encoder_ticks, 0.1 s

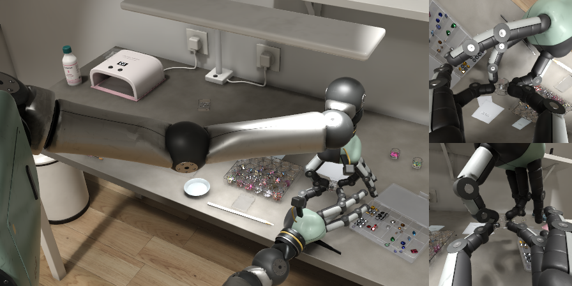R joints 40 -10 -76 42 37 10 125, 707 221 83, 80 57 18, 54 -82 16, 19, tips 0 -19 145, 23 78 145, 0 17 146, -23 78 145. L joints 61 1 -23 44 62 -114 -66, 713 223 96, 0 0 -100, -96 29 0, 18, tips 0 20 129, 23 -84 143, 0 -16 131, -23 -90 139. Torso joints 654. Camera 283 -529 860, 17 78 -60, 97 -24 -4
2499,1934,1182,2527,2474,2165,3473,19,0,-19,145,23,78,145,0,17,146,-23,78,145,2739,2062,1785,2544,2754,755,1298,18,0,20,129,23,-84,143,0,-16,131,-23,-90,139,654

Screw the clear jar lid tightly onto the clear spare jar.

2493,1929,1201,2527,2463,2170,3497,4,0,-11,142,23,78,146,0,4,142,-23,78,145,2739,2062,1785,2544,2754,755,1298,2,0,16,128,23,-84,143,0,-11,128,-23,-92,138,654
